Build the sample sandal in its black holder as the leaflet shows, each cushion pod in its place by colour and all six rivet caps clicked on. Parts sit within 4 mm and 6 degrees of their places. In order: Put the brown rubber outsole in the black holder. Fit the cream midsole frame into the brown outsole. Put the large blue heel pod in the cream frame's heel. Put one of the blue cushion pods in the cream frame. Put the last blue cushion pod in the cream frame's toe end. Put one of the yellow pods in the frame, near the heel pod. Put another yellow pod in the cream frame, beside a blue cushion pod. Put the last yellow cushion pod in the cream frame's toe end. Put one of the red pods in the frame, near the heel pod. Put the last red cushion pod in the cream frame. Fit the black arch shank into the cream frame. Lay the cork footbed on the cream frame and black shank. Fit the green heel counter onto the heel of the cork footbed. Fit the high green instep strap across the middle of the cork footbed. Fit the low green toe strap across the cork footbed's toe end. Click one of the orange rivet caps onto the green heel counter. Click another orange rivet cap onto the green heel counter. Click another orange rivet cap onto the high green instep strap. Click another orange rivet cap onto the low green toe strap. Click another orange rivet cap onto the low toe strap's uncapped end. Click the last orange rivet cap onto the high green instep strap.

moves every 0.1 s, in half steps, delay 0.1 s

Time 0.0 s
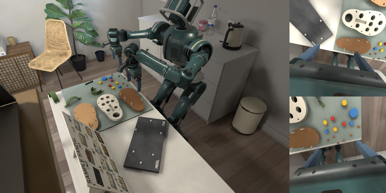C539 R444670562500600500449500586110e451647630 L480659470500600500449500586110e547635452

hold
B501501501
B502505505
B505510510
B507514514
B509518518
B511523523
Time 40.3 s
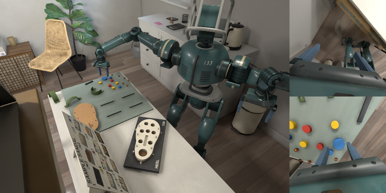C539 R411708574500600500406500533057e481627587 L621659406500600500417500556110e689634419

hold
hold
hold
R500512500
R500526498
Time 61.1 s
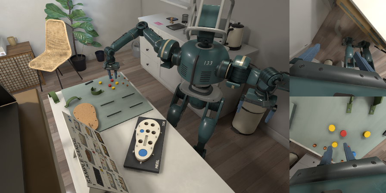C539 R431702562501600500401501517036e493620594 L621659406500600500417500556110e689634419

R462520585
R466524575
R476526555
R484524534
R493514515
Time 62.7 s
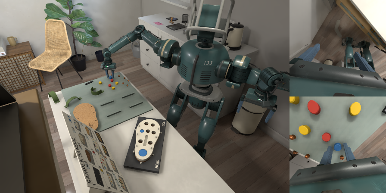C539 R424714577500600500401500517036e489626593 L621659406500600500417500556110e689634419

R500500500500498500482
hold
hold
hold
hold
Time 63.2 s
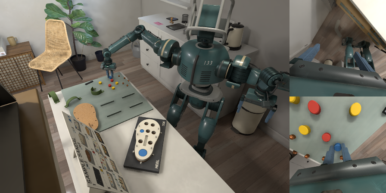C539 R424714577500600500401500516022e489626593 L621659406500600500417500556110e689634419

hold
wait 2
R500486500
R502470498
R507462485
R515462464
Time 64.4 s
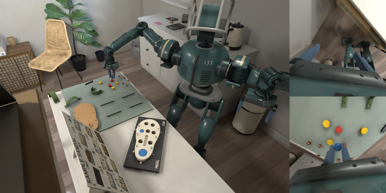C539 R435701551500600500401499517021e493619593 L621659406500600500417500556110e689634419

R546486401e481510491
R548488401
R548488401
R550490403
R550492403
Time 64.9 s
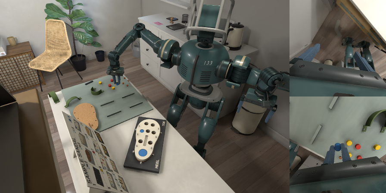C539 R448698527500600500401500517021e485622589 L621659406500600500417500556110e689634419

R552492404
R554494406
R556496406
R556496406500502500500
R558496407
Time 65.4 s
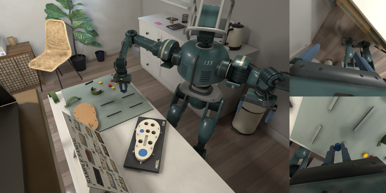C539 R464696498499600501402499517021e469632575 L621659406500600500417500556110e689634419

R558496407
R559498407
R559500407e456552395
R561500409498502498500e468542386
R563500410e476536384
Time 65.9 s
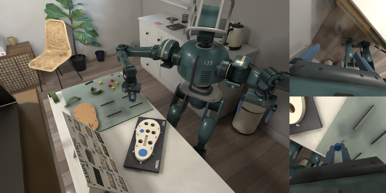C539 R481695473500600500402500518021e456646546 L621659406500600500417500556110e689634419

R565504412e490536376
R565506412
R565508412
R564510414
R563514420
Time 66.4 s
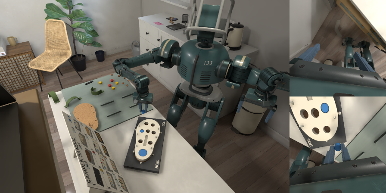C539 R497697451500600500402500518021e457655513 L621659406500600500417500556110e689634419

R558516427
R542520447
R526522466
R513516486
hold
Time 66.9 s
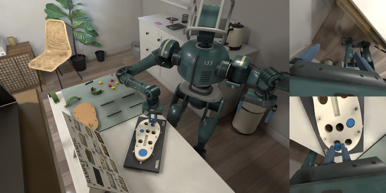C539 R508702438500600500402500518021e463659498 L621659406500600500417500556110e689634419

R500500500500500500500
hold
R500500500
R500504500
R500508500
R500510500
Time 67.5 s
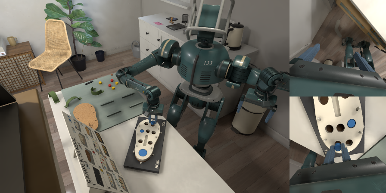C539 R508703438500600500402500518021e463660498 L621659406500600500417500556110e689634419

R500510500
R500510502
R500510500
R500508500
R500508500
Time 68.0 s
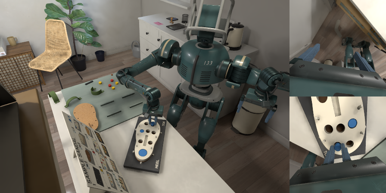C539 R508706438500600500402500518021e464661498 L621659406500600500417500556110e689634419

R500510500
R500512500
R500510502
R499504504502500500510
R500502502502500500508
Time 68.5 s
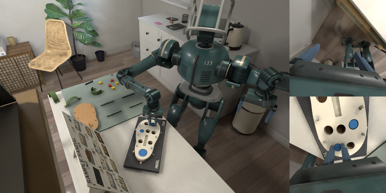C539 R508707438500600500402500518025e464662499 L621659406500600500417500556110e689634419

hold
R500500500
hold
hold
R500490500
R498480502
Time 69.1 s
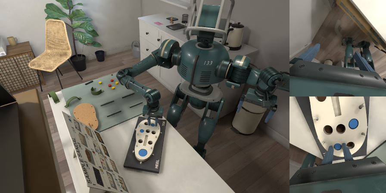C539 R508707438500600500402500518029e464661498 L621659406500600500417500556110e689634419

R489472514
R476468530e480478531
R458472553e471474562
R446478574500500500507
R438484584
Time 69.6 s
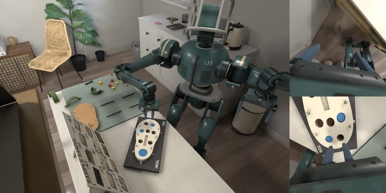C539 R497699452500600500402500518036e458656511 L621659406500600500417500556110e689634419

R436490586
R436494586
R436494586
R435496588
R435498590500498500500
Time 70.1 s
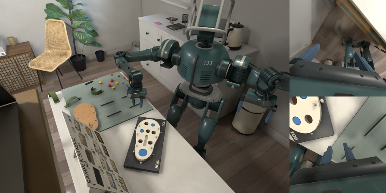C539 R481697473500600500402500518036e456648544 L621659406500600500417500556110e689634419

R437500590
R437502588
R437504588
R437506588502500500500
R437506588e552454570
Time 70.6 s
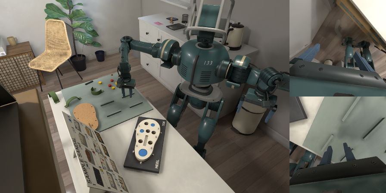C539 R462698500500600500401500517036e468633573 L621659406500600500417500556110e689634419

R437506590e554458561
R437508590500498500500e552464552
R439512591e545470541
R439516589e539476531
R441518589
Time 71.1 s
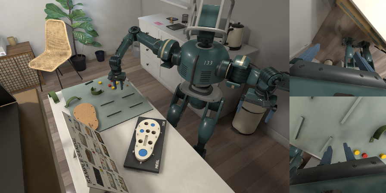C539 R444701525501600500401501516036e481624586 L621659406500600500417500556110e689634419

R444520583
R452524575
R466528555
R478528533
R490518512
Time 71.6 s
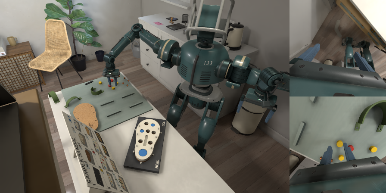C539 R434708540501600500401501516036e484622588 L621659406500600500417500556110e689634419

R497506504
hold
hold
R500514498
R500526498
R500528500
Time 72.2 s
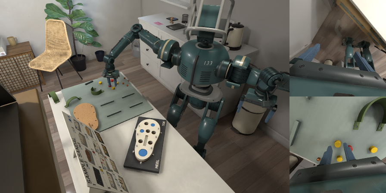C539 R435711540500600500401500516036e483622587 L621659406500600500417500556110e689634419

R502522502
R502512500
hold
hold
R500500500500500500482
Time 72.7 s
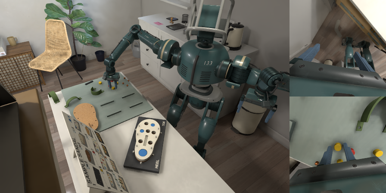C539 R435714540500600500401500516036e482623586 L621659406500600500417500556110e689634419

hold
hold
hold
hold
hold
R500490500
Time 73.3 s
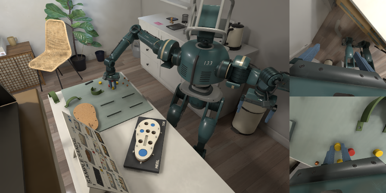C539 R435714540500600500401500516022e482623586 L621659406500600500417500556110e689634419

R500480498
R507472483
R519466465
R531466441
R541470420e482518489
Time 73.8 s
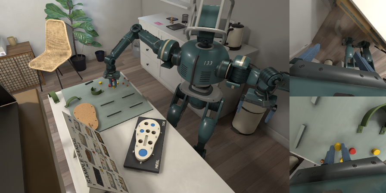C539 R440706530500600500401500516021e482622586 L621659406500600500417500556110e689634419

R545474409
R548476405
R550480403
R550484403
R548486403
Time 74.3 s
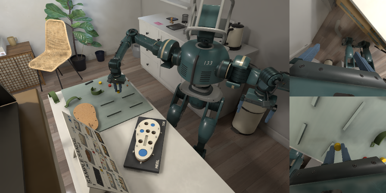C539 R452700507500600500401500516021e472630578 L621659406500600500417500556110e689634419

R548486403
R550486401
R550488401500502500500
R550490403
R550490403e466540394
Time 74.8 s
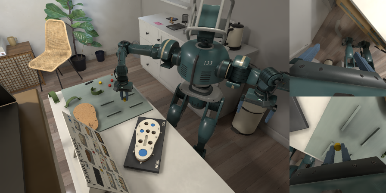C539 R466697480500600501402500517021e458644554 L621659406500600500417500556110e689634419

R548492401
R548492401
R550494401
R550496401
R550498403
